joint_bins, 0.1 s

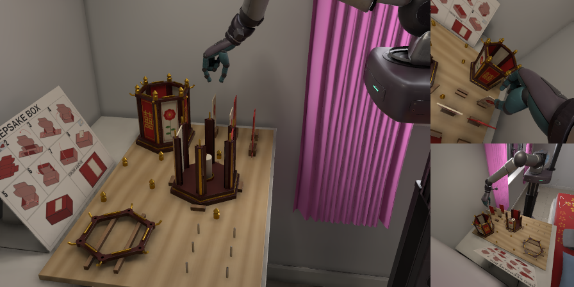R joints 14 74 -52 79 107 58 -102, 555 -363 245, 0 0 -100, 100 -4 0, 13, tips 15 27 124, 15 66 126, 6 43 74, -10 40 66, -21 39 60. Torso joints 968. Base. Camera 382 906 696, 12 -87 -48, -99 -13 0

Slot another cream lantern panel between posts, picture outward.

132 134 131 121 130 125 127 33 128 128 128 128 128 128 128 128 128 128 128 128 128 128 128 128 128 128 128
